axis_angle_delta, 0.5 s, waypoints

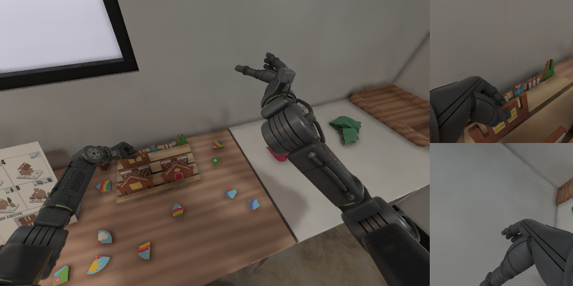R 569 -46 521, 72 69 11, 69 -72 -1, 81, tips 13 -10 103, 18 89 104, 3 90 105, -11 90 102, -24 88 86. L 609 401 87, 20 -45 -87, -96 -27 -9, 3, tips 14 -32 104, 17 -49 105, 4 -46 105, -10 -42 102, -23 -43 92. Base. Camera 135 9 701, 69 6 -72, 9 -100 0

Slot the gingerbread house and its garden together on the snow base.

right position: 0.0 0.0 0.0; rotation: 0.47 -0.77 -0.43 0.1
left position: 0.0 0.0 12.1; rotation: -0.03 -0.15 0.99 0.7; gripper: 0.0; thumb: 0.0 -1.3 -0.5; index: 0.0 0.7 -0.3; middle: -0.1 0.3 -0.1; ring: 0.0 0.1 -0.1; little: 0.0 0.0 0.0
base: 0.0 0.0 0.0
